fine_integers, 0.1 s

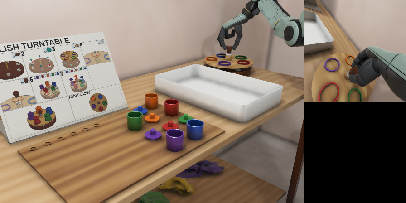R 672 -262 933, -2 1 -100, 91 41 -1, 25, tips 20 34 148, 31 77 149, 8 78 149, -14 50 70. Base. Camera -123 1044 1245, 67 -64 -38, -69 -72 -1
67195,-26185,93257,-16916,-26163,-11,2480,1987,3359,14842,3058,7670,14950,805,7829,14940,-1370,4987,7040,0,0,0

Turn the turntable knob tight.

67209,-26165,93160,-21095,-22909,53,1035,2100,4561,14533,2981,7210,14840,777,7201,14740,-1370,5087,6740,25,-1,0
